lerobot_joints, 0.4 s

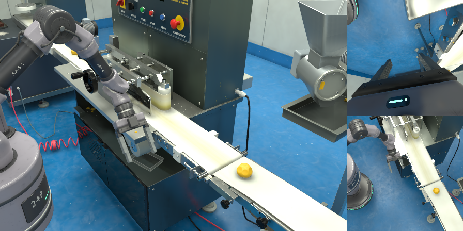R joints -48 47 105 -72 57 -53, 449 222 290, 44 -46 -77, 74 68 1, 89. Torso joints 20. Camera 700 -698 1025, -12 85 -52, 99 15 0
{"j1.pos": -48.3, "j2.pos": 46.9, "j3.pos": 104.7, "j4.pos": -72.0, "j5.pos": 57.3, "j6.pos": -53.0, "grip.pos": 81, "t1.pos": 19.6}

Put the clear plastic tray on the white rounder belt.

{"j1.pos": -44.8, "j2.pos": 44.0, "j3.pos": 110.7, "j4.pos": -59.4, "j5.pos": 40.8, "j6.pos": -46.8, "grip.pos": 74, "t1.pos": 19.5}
